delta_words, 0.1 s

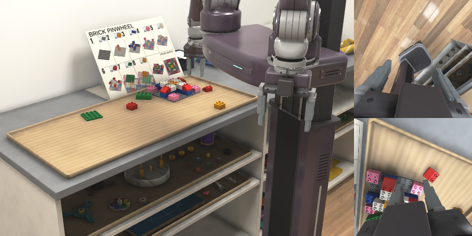R 73 661 1978, -1 100 0, 97 1 -26, 44. L 242 462 1023, 0 100 -1, -94 0 34, 94. Base. Camera 742, 0 40 92, 100 1 0

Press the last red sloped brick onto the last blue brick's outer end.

R right 23 down 2 near 7 ccw 18 L right 0 tipaway 0 B500500500
